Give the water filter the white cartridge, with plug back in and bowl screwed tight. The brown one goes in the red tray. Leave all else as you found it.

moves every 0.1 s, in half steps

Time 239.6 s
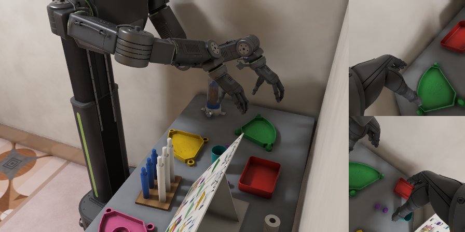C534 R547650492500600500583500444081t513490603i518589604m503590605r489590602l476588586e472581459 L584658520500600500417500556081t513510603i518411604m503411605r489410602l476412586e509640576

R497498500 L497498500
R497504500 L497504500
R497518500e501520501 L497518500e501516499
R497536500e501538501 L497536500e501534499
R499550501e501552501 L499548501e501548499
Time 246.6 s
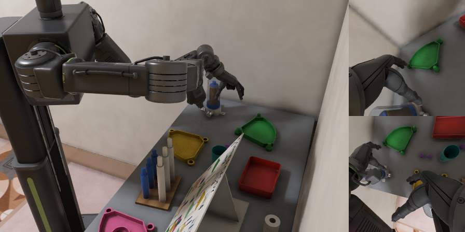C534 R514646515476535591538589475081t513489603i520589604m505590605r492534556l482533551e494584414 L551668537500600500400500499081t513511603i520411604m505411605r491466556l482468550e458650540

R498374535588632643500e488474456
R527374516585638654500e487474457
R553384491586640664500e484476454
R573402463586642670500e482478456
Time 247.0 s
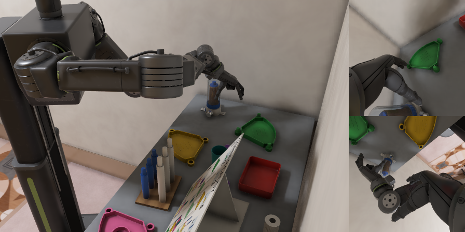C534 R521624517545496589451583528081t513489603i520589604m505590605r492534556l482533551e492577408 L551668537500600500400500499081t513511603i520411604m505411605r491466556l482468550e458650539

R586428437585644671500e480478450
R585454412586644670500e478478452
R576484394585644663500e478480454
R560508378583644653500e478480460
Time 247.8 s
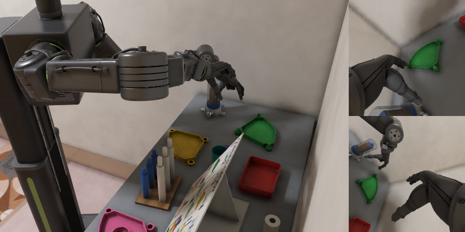C534 R539627479552585500554467577081t513489603i520589604m505590605r492534556l482533551e485570393 L551668536500600500400500499081t513511603i520411604m505411605r491466556l482468550e458650539

R460546389544618583500e481482474
R452542402533606569500e483484480
R448534417523592556500e488488487
R450526431513576546500e489488488
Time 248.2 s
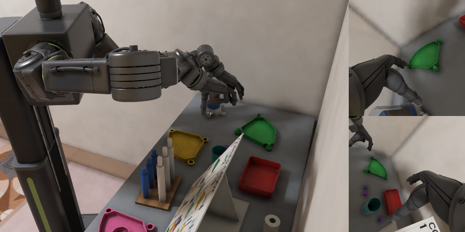C534 R530634463514599499596487525081t513489603i520589604m505590605r492534556l482533551e482567389 L551668536500600500400500499081t513511603i520411604m505411605r491466556l482468550e458650539

R457518450509558536500e492488491
R468512464505540523500
R479506481501524513500
hold
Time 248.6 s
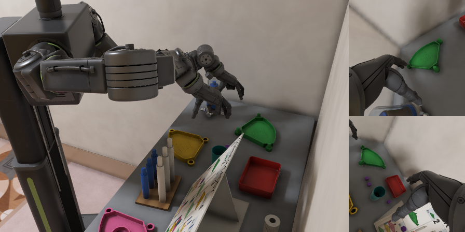C534 R525636457501600500600499502081t513489603i520589604m505590605r492534556l482533551e480566387 L551668536500600500400500499081t513511603i520411604m505411605r491466556l482468550e458650539

hold
hold
R499498501500500500500
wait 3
R497498500
R496498501
hold
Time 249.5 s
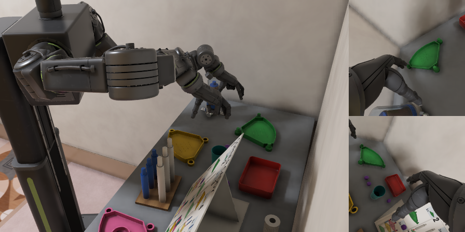C534 R525636457500600500600500501081t513489603i520589604m505590605r492534556l482533551e480566388 L551668536500600500400500499081t513511603i520411604m505411605r491466556l482468550e458650539

hold
R497498500
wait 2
L487482498500500497500e498486593
L470470495e497468656
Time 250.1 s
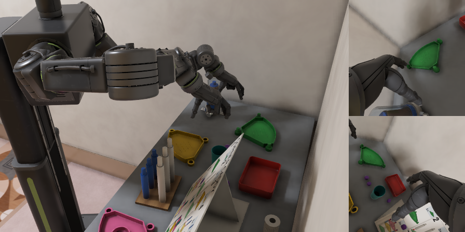C534 R524636457500600500600500501081t513489603i520589604m505590605r492534556l482533551e480566388 L551667536500600500400500499081t513511603i520411604m505411605r491466556l482468550e458650542

L444452485e500426714
L421444476e510386712
L404432467e520348691
L396430461497500506500e528330653
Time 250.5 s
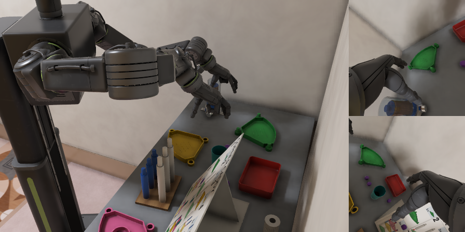C534 R524636457500600500600500501081t513489603i520589604m505590605r492534556l482533551e480566388 L542657532503600501400503499081t513511603i520411604m505411605r491466556l482468550e459635576

L398434454e533332607
L405446450e537344567
L426466452e536382529
L450484459499498504500e532420508
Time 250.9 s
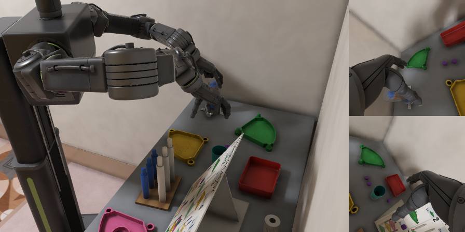C534 R524636457500600500600500501081t513489603i520589604m505590605r492534556l482533551e480566388 L527648524502600501400502499081t513511603i520411604m505411605r491466556l482468550e465610590

L474494473e524456496
L488498484
hold
hold
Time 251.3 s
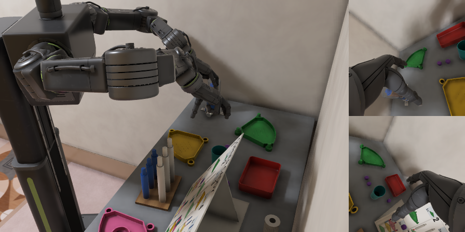C534 R525636457500600500600500501081t513489603i520589604m505590605r492534556l482533551e480566388 L524647521500600500400500498081t513511603i520411604m505411605r491466556l482468550e468604590

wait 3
L497498500
hold
L496498499
hold
hold
L497498500 B500500503
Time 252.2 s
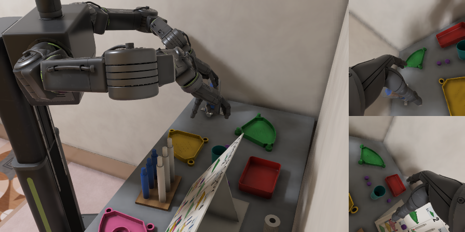C534 R524636457500600500600500501081t513489603i520589604m505590605r492534556l482533551e480566388 L523647521500600500400500498081t513511603i520411604m505411605r491466556l482468550e468604590

B501501512
B502503526
B504505540
B504506553
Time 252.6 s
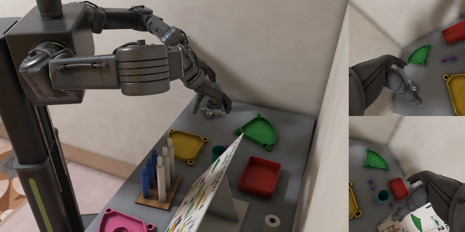C534 R527636466500600500600500508081t513489603i520589604m505590605r492534556l482533551e487566394 L521647529500600500400500491081t513511603i520411604m505411605r491466556l482468550e461604595

B505507562
B505508570
B506509574
B506509577
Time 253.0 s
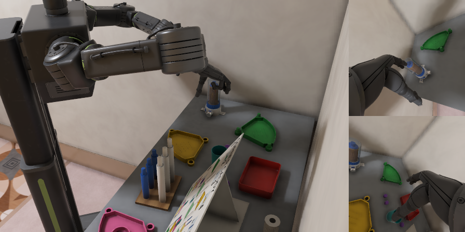C534 R529636495500600500596500528081t513489603i520589604m505590605r492534556l482533551e505566417 L511647556500600500404500472081t513511603i520411604m505411605r491466556l482468550e439604609

B506509576
B506508573
B505508567
B505507558
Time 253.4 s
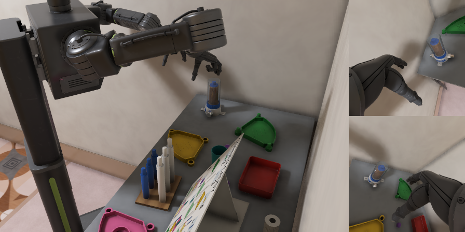C534 R526636526500600500588500548081t513489603i520589604m505590605r492534556l482533551e519566444 L495647582500600500412500452081t513511603i520411604m505411605r491466556l482468550e414604618

B504505547
B503503535
B501502521
hold
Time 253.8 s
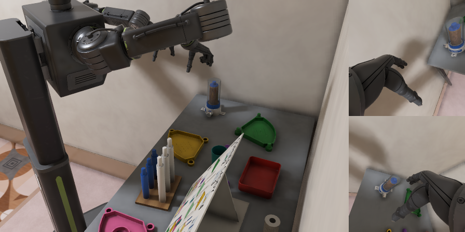C534 R521636542500600500582500557081t513489603i520589604m505590605r492534556l482533551e523566459 L485647594500600500418500443081t513511603i520411604m505411605r491466556l482468550e400604620

hold
hold
hold
hold
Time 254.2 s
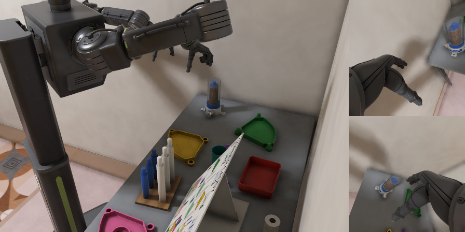C534 R521636541500600500582500557081t513489603i520589604m505590605r492534556l482533551e523566459 L485647593500600500418500443081t513511603i520411604m505411605r491466556l482468550e400604620

hold
hold
hold
R503506503500510500500t500504501i500494501m500496500
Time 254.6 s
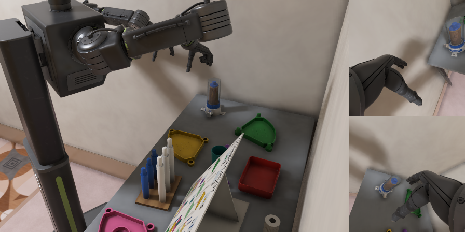C534 R521636541500600500582500557081t513489603i520589604m505590605r492534556l482533551e523566459 L485647594500600500418500443081t513511603i520411604m505411605r491466556l482468550e400604620

R508516509500522500500t500505501m500495500
R512526516500534500500t500504501m500495500
R517530520500540500500t500503501m500499500e497506561
R519530523500544500500t500510502i500496501m500496501r500500499l500500499e492494572
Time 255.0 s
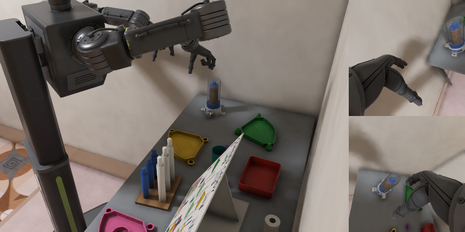C534 R524640544500600500591501540077t513494605i520583605m505585605r492534556l482533551e524568466 L485647594500600500418500443081t513511603i520411604m505411605r491466556l482468550e400604620

R521528524500546500500t500502500i500499500m500498500e486486578
R522526526501546499500t500507501i500496501m500496500e482486579
R524522527501546499500t500514501i500492501m500492500r500500498l500500498e479488579
R526518527500546497500t500497499i500502500m500501500r500500501l500500501e476490576
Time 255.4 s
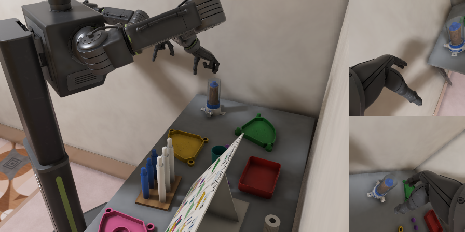C534 R528645549500600500599500515060t513506606i520577607m505579606r492534554l482533549e521565478 L485647594500600500418500443081t513511603i520411604m505411605r491466556l482468550e400604620

R528516529499546499500r500500501l500500501e473492576
R529516530500546500500e470498576
R529516530500546500500i500502499e473510570
R528514532501546499500
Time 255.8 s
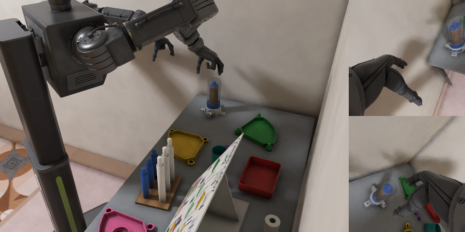C534 R533648554500600500599500488074t513496604i520582606m505583606r492534556l482533550e516565490 L485647594500600500418500443081t513511603i520411604m505411605r491466556l482468550e400604620

R528516529501546499500
R525518526501546499500
R522522523500544500500
R518532519500534500500
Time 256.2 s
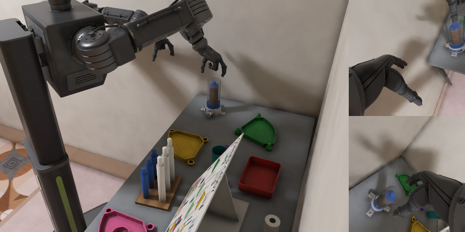C534 R537651559500600500593500462074t513496604i520582605m505583606r492534556l482533550e513571499 L485647594500600500418500443081t513511603i520411604m505411605r491466556l482468550e400604620

R515542516500524500500
R510552510
R504558504e487542527
R501554499e491538520
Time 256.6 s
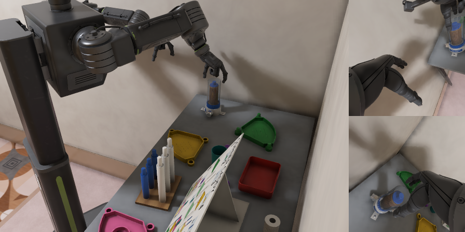C534 R539660561499600500589500455074t513496604i520582605m505583606r492534556l482533550e511579505 L485647594500600500418500443081t513511603i520411604m505411605r491466556l482468550e400604620

R500546497501500499500
R500530497
hold
hold
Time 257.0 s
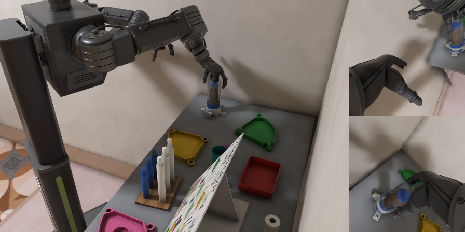C534 R539665561500600500589500455074t513496604i520582605m505583606r492534556l482533550e510583506 L485647594500600500418500443081t513511603i520411604m505411605r491466556l482468550e400604620

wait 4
R500498494
hold
hold
hold
